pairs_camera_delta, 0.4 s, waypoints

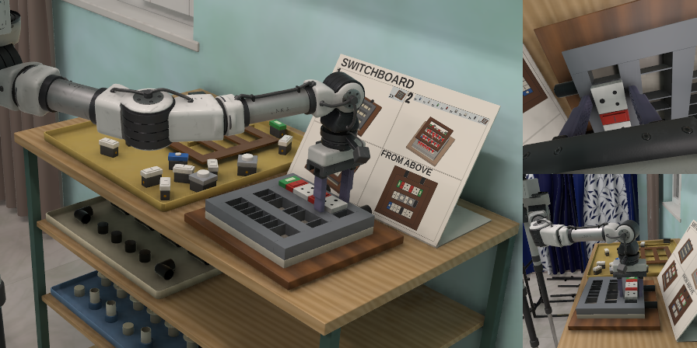R 138 52 1702, -5 91 42, -77 23 -60, 57. Base. Camera 818, 5 -91 -41

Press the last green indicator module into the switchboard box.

position x=+1 y=-9 z=-3 | base forward=+0 left=+0 turn_left=+0.0
